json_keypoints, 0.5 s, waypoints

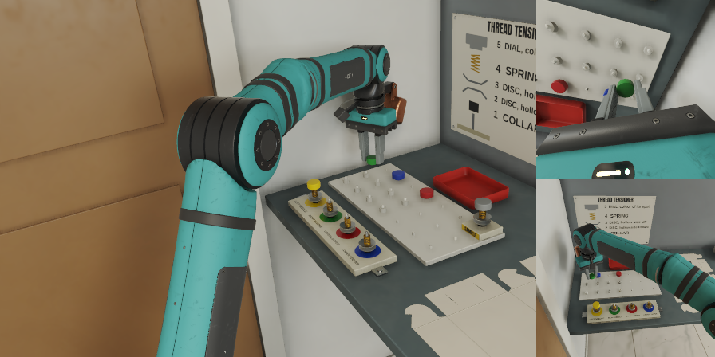R 707 580 73, 0 0 -100, -45 89 0, 29. Camera 163 -444 600, 24 87 -43, 94 -32 -14
{"arm": {"points": [706.3, 579.7, 193.4, 717.9, 557.9, 73.5, 695.7, 601.5, 73.4]}}

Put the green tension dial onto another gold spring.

{"arm": {"points": [582.9, 501.8, 209.9, 602.6, 502.7, 89.9, 563.5, 500.6, 89.8]}}
